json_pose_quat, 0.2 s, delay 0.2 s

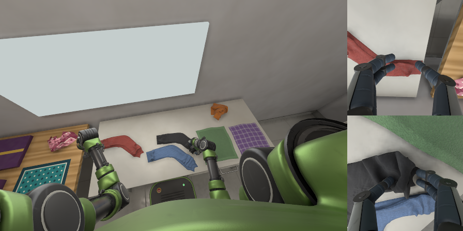R 356 -222 820, 0 0 -100, -87 -50 0, 47, tips 0 -33 145, 12 31 147, -12 31 147. L 439 455 932, 0 0 -100, 3 100 0, 42, tips 0 30 145, 12 -29 147, -12 -29 147. Base. Head -11 57. Camera 101 -12 1750, 53 -10 -84, -19 -98 0
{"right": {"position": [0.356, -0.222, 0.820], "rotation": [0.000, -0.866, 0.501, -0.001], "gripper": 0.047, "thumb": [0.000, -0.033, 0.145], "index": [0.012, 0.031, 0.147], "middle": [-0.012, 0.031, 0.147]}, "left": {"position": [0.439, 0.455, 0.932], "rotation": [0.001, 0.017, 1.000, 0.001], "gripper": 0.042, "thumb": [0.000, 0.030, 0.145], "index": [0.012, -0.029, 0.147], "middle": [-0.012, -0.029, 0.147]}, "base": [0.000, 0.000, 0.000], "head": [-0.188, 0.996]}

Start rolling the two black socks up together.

{"right": {"position": [0.355, -0.222, 0.819], "rotation": [-0.001, -0.866, 0.501, 0.000], "gripper": 0.013, "thumb": [0.000, -0.017, 0.145], "index": [0.012, 0.016, 0.146], "middle": [-0.012, 0.015, 0.147]}}
